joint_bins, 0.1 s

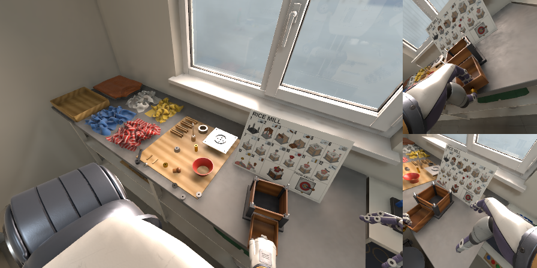R joints 29 46 -28 99 78 -66 2, 533 -199 221, -22 37 -90, 86 51 0, 96, tips 15 -12 123, 21 106 124, 4 106 125, -13 107 122, -28 104 102. L joints -12 0 -51 104 -56 -81 74, 354 -2 52, 19 6 -98, -90 -38 -20, 22, tips 15 -29 124, 23 -66 125, 6 -66 125, -10 -43 56, -22 -42 51. Torso joints 888. Base. Camera 111 56 754, 53 49 -69, 68 -74 0

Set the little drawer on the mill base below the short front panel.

128 128 128 128 128 128 128 255 128 128 128 128 128 128 128 128 128 128 128 128 128 128 128 129 128 129 128 129 128 127 20 128 128 128 128 128 128 128 128 128 128 128 128 128 128 128 128 128 128 128
